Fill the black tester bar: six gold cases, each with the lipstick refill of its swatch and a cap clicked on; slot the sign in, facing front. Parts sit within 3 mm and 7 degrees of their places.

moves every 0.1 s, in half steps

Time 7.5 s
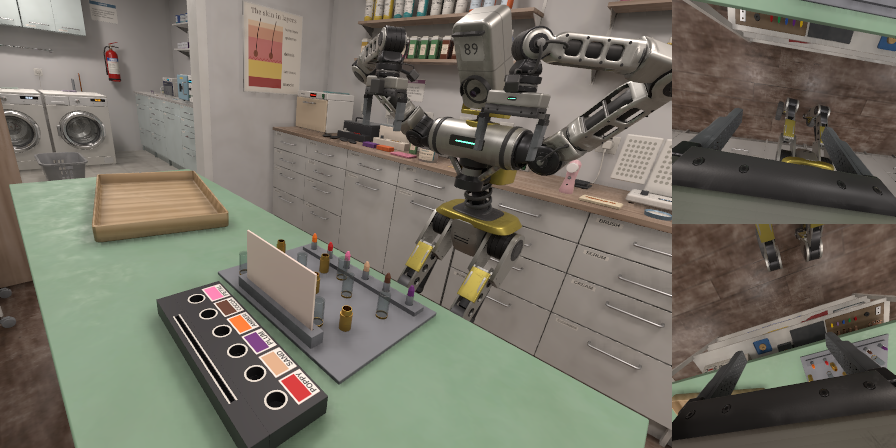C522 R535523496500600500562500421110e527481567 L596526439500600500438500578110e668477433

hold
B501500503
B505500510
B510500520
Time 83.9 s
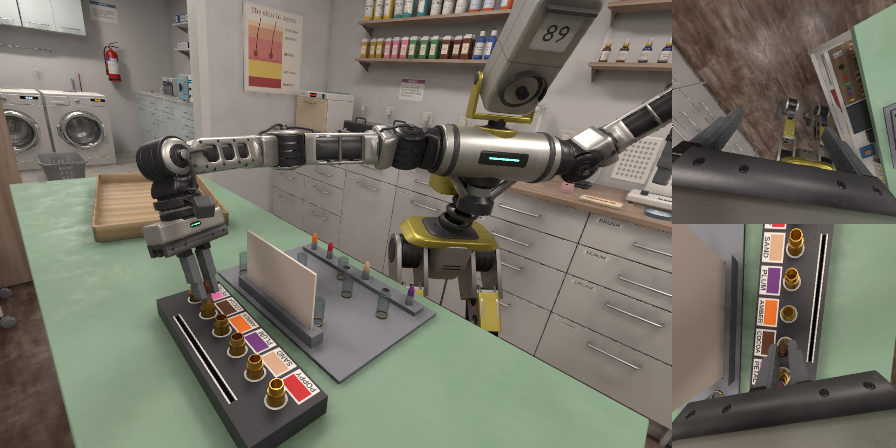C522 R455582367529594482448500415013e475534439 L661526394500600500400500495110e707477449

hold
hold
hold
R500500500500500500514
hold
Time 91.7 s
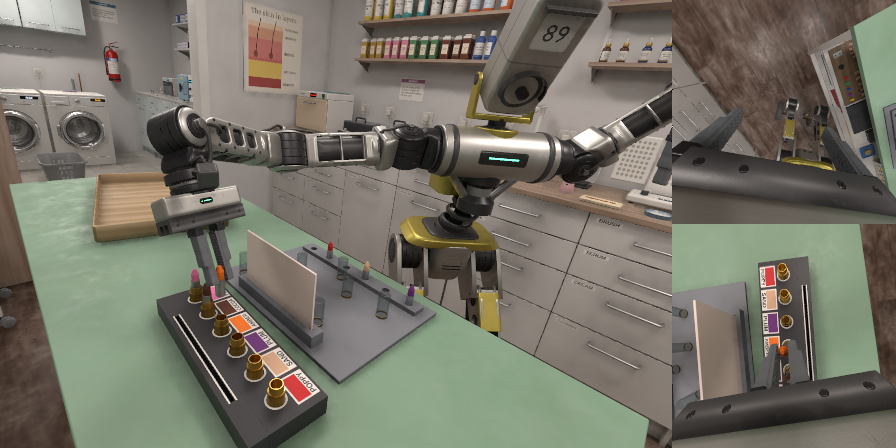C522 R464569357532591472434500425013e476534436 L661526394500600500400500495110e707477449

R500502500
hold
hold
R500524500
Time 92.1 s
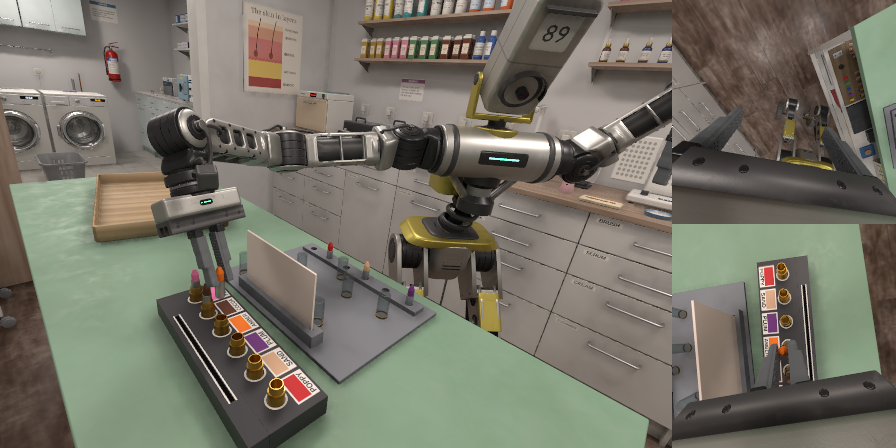C522 R464570356532591472433500425013e476534436 L661526394500600500400500495110e707477449

R500548500
R500552500
R500538500
R500528500
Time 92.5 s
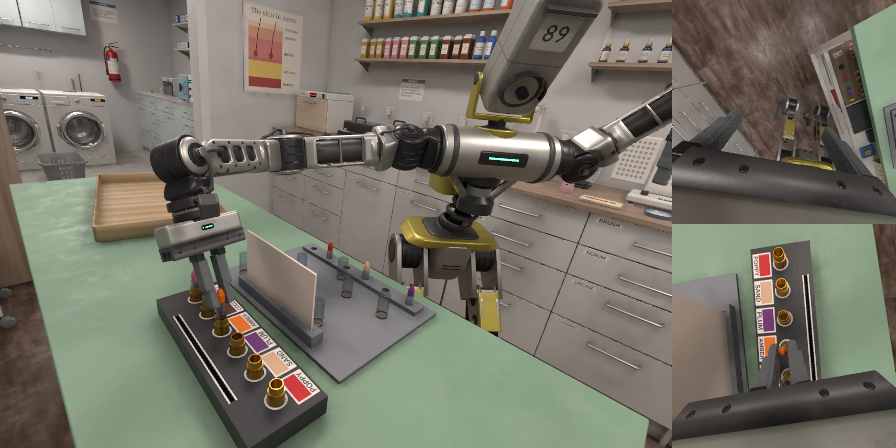C522 R464579357532591472433500425013e476536438 L661526394500600500400500495110e707477449

R500522500
R500518500
R500512500
R500508500
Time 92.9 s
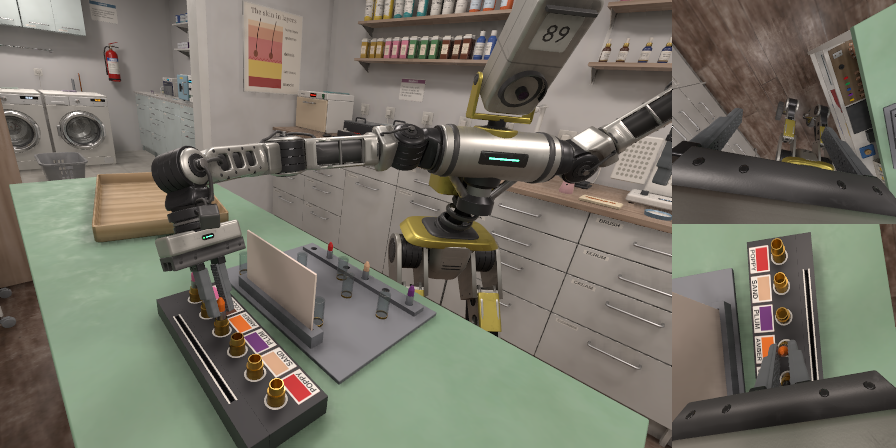C522 R464583357532591472433500425013e476537438 L661526394500600500400500495110e707477449

hold
hold
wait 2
R500500500500500500514
hold
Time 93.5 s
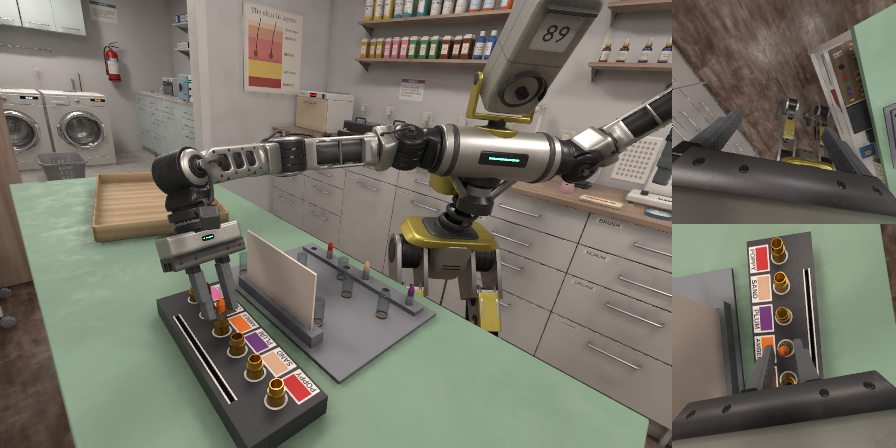C522 R464583357532591472433500425027e476537438 L661526394500600500400500495110e707477449

hold
R500500500
R500488500
R500464500
R506434501
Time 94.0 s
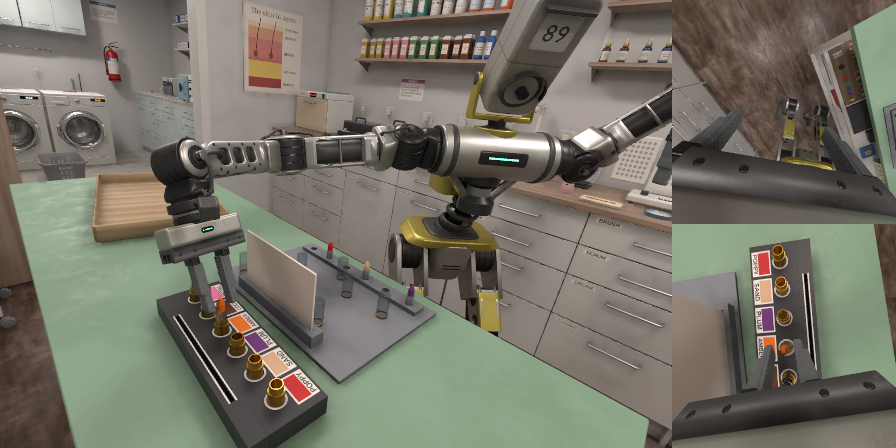C522 R464578357532591472433500425027e476536438 L661526394500600500400500495110e707477449

R517412506
R538408514502500501500
R558420522
R577440530501500503500
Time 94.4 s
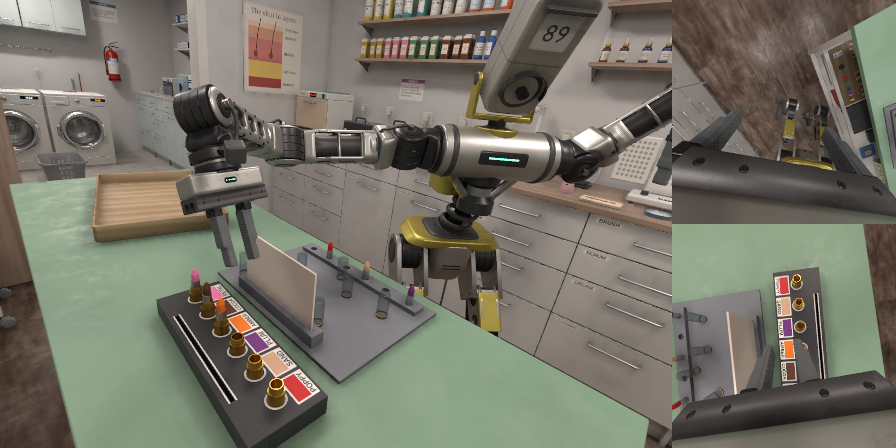C522 R471562359531591472433500425027e474532441 L661526394500600500400500495110e707477449

R591464537503500504500
R599484539
R603496540503498499500
R603502540503498499500
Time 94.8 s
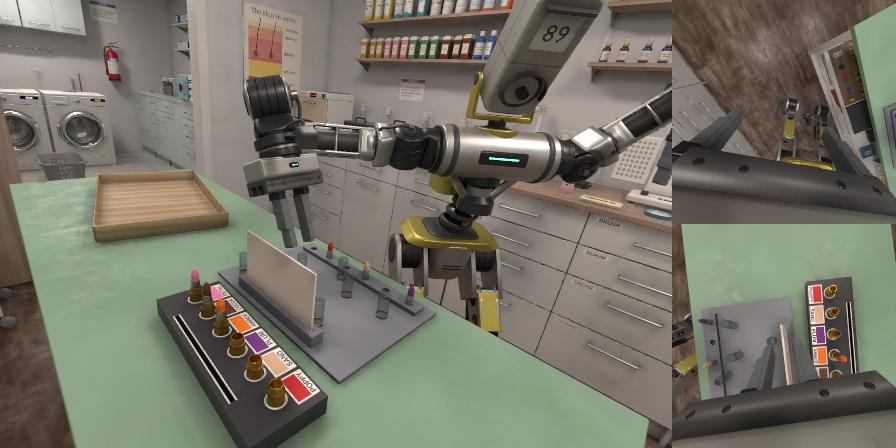C522 R491556368529592473433499425027e472528451 L661526394500600500400500495110e707477449

R604502539502500501500
R604502539502500501500
R604502539504500502500
R604502539
